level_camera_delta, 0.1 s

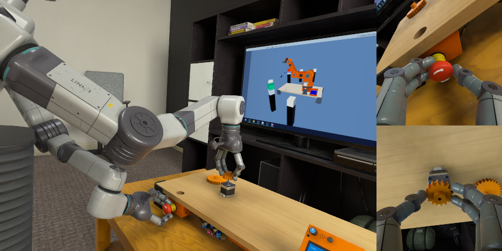R 161 286 789, 6 100 5, -56 -1 83, 36, tips 0 -28 145, 12 26 146, -12 25 146. L -49 410 751, 69 37 62, 35 57 -74, 26, tips 0 27 145, 12 -14 147, -12 -18 147. Camera 447, 1 16 99, 100 -6 0

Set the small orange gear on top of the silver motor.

R500500500500500500501t500499500i500501500m500501500 L500501500500500501485t500485496i500515494m500512496
